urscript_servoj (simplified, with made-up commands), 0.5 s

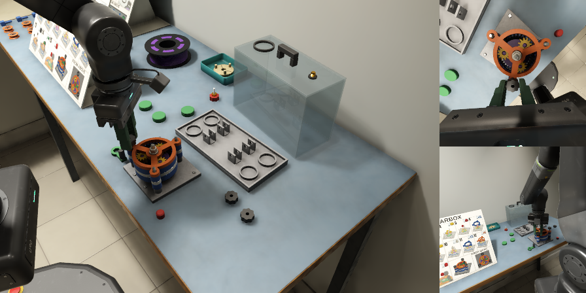R joints -17 22 114 0 43 43, 394 35 86, 0 0 -100, -44 -90 0, 25. Torso joints 458. Base. Camera 407 -542 567, 22 70 -68, 95 -31 -1
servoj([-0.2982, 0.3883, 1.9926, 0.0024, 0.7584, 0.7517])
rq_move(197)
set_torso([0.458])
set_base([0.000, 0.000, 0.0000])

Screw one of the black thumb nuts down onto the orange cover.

servoj([-0.3007, 0.3919, 1.9934, -0.0015, 0.7541, 1.9244])
rq_move(255)
